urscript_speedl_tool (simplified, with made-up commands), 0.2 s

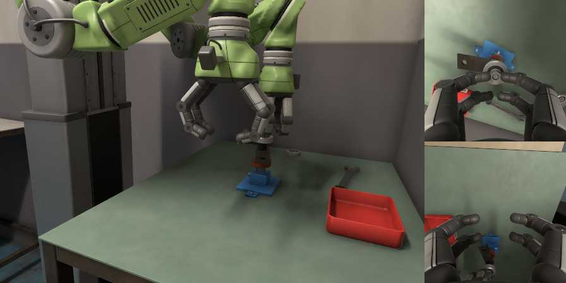R 23 110 448, 0 100 0, -94 0 34, 47, tips 18 -31 131, 18 31 130, -18 32 131, -18 -32 131. L 135 141 625, 0 100 0, -1 0 100, 13, tips 19 15 131, 18 -14 131, -18 -10 130, -18 11 130. Base. Camera 260, 1 25 97, 100 -3 0

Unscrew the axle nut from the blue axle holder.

right: speedl(in_tool([0.000, 0.000, 0.000, 0.00, 0.00, 0.00]), a=5)
right: rq_move(161)
right: set_thumb([0.000, 0.000, 0.000])
right: set_index([0.000, 0.000, 0.000])
right: set_middle([0.000, 0.000, 0.000])
right: set_ring([0.000, 0.000, 0.000])
left: speedl(in_tool([0.009, 0.039, 0.001, 0.00, 0.01, -2.09]), a=5)
left: rq_move(255)
left: set_thumb([0.000, 0.000, 0.000])
left: set_index([0.000, 0.000, 0.000])
left: set_middle([0.000, 0.000, 0.000])
left: set_ring([0.000, 0.000, 0.000])
set_base([0.000, 0.000, 0.00])
